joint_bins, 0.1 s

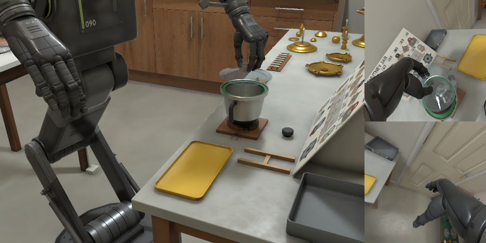R joints 51 76 -25 117 -107 86 -148, 424 -379 320, 0 0 -100, 100 0 0, 96, tips 15 -12 123, 21 106 124, 4 106 125, -13 107 122, -28 104 102. L joints 78 64 -76 126 59 -70 51, 433 210 219, 1 0 -100, -97 26 -1, 28, tips 15 -20 125, 23 -63 125, 6 -64 125, -10 -42 56, -22 -42 51. Torso joints 338. Base. Camera 991 -700 584, -59 67 -46, 76 65 -3

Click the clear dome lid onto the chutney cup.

128 128 128 128 128 128 128 255 128 128 128 128 128 128 128 128 128 128 128 128 128 128 128 125 134 127 130 126 133 126 37 128 128 128 128 128 128 128 128 128 128 128 128 128 128 128 128 128 128 128
